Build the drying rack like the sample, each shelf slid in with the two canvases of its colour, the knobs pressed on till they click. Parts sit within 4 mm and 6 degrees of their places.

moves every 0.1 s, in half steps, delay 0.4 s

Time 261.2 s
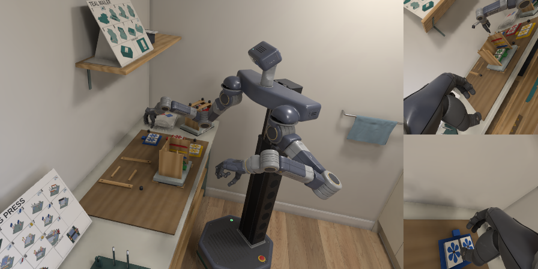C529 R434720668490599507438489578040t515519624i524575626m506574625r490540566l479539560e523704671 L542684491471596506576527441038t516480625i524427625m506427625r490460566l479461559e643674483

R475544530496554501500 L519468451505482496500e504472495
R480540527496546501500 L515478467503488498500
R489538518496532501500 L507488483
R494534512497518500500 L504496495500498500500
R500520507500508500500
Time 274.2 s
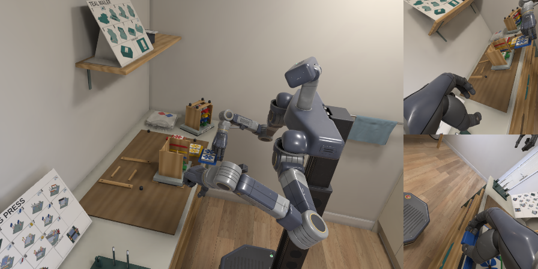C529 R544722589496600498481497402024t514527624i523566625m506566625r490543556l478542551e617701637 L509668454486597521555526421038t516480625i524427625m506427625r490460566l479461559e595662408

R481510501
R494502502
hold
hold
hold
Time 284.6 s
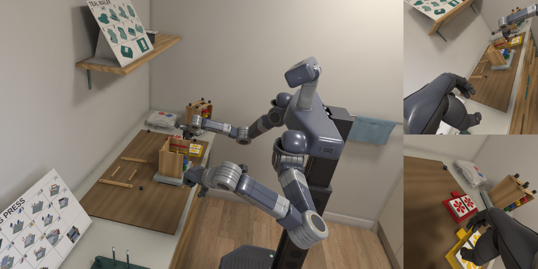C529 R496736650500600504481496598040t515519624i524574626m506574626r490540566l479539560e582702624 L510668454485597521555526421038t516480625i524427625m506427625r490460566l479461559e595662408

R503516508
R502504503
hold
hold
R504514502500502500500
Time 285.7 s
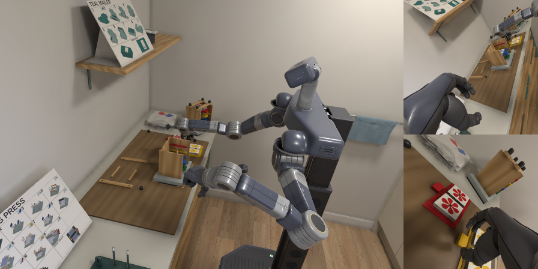C529 R495746658508600502515497599040t515519624i524574626m506574626r490540566l479539560e566693620 L510668454486597521555526421038t516480625i524427625m506427625r490460566l479461559e595662408

Rt500499500i500494500
Ri500498500m500495500
Rt500502499i499497499m500499499
R502504499t501518496i499492498m500494498r500500498l500500499
Rt503532490i498485495m500488495r500500497l500500497
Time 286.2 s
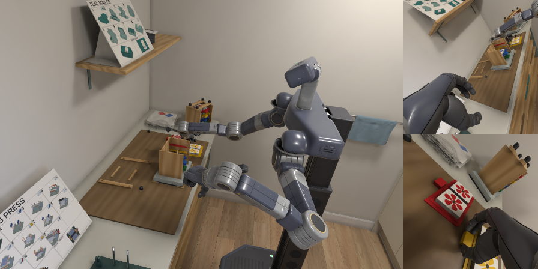C529 R495750658507600503515496599029t515524625i524567626m506569625r490540566l479539560e566693619 L510668454485597521555526421038t516480625i524427625m506427625r490460566l479461559e595662408

Rt505540483i497480492m500483492r500500497l501500497
Ri497479492r500500497
Rm499482493r500500497l501501498
R503500500r500500497l500500498
R503488500r500500497l500500498
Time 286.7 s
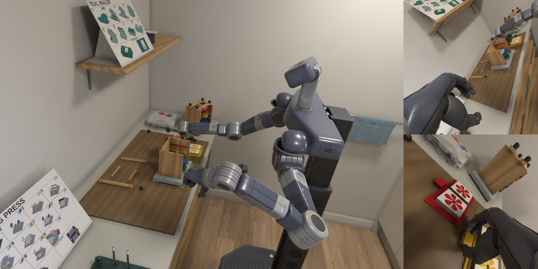C529 R495750658508600503515496599025t515525624i524565626m506565625r490540564l479539558e565693619 L510668454486597521555526421038t516480625i524427625m506427625r490460566l479461559e595662408

R503474500m498482492r500500497l500500498
R501458502
R503452500r500501498l500501498
R503468500
R503488500
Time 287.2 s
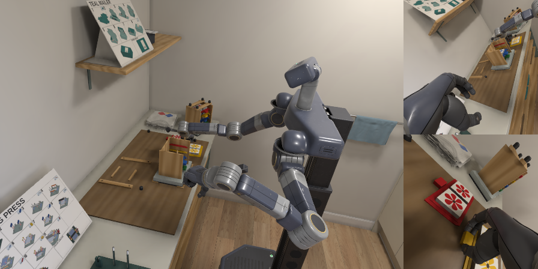C529 R495750658508600502515497599024t515526624i525565626m507565625r490540560l479539555e566693619 L509668454486597521555526421038t516480625i524427625m506427625r490460566l479461559e595662408

Rr499501499l500501499
hold
R504496499500498500500
R514484495500490500500t506538483i496479492r500501499l500501499
R525472487500480500500e539522519
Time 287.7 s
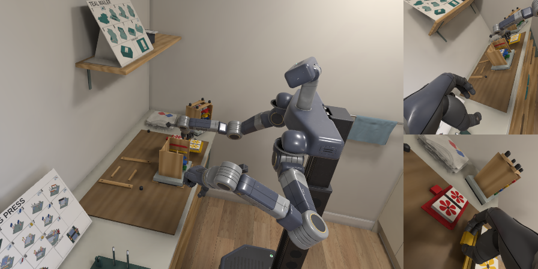C529 R495742658507600502515497599024t514526624i525565626m506565625r491541557l479540552e566692621 L510668454485597521555526421038t516480625i524427625m506427625r490460566l479461559e595662408

R536466479498466501500
R546468472497456500500
R551472468499452498500
R550474466499450498500
R547476466498450501500
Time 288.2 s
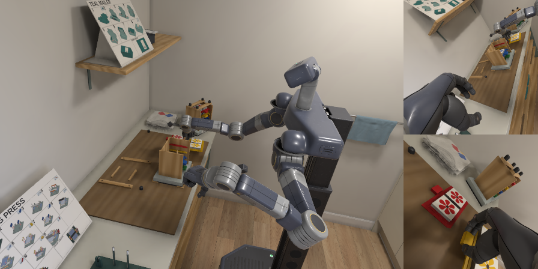C529 R497739656507600503507496600024t515526624i524565626m506565625r490542556l478542551e571695623 L509668454486597521555526421038t516480625i524427625m506427625r490460566l479461559e595662408

R544478465498450501500e569528497
R544480465500450500500
R544482468500450500500
R542486469499450498500
R539486469499450498500
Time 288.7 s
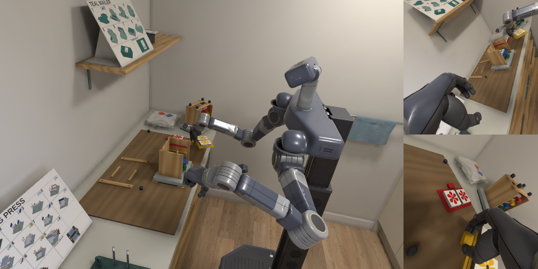C529 R510731648505600505463497593024t515526624i524565626m506565625r490542556l478542551e592707624 L510668454486597521555526421038t516480625i524427625m506427625r490460566l479461559e595662408

R539488469500450500500e552516477
R538488470500450500500
R535488470501450502500
R535490470503450500500
R535490470502450499500
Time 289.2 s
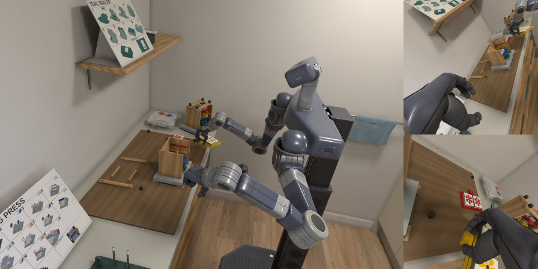C529 R521727639502600506425498566024t515526624i524565626m506565625r490542556l478542551e609714619 L510668454486597521555526421038t516480625i524427625m506427625r490460566l479461559e595662408

R532492469500450500500e528502487
R530492473501450502500e527500493
R530492473503450500500e520500498
R529494472503448500500e516498505
R526494471501450502500e515494511
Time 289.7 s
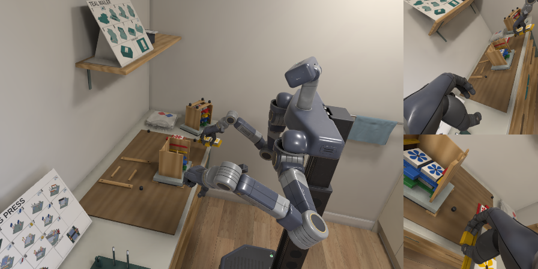C529 R530724630498600507403496524024t515526624i524565626m506565625r490542556l478542551e620717612 L510668454486597521555526421038t516480625i524427625m506427625r490460566l479461559e595662408

R524494472501450502500
R523494474503450500500
R521496475501450502500
R521494475501450502500
R520494476502450503500
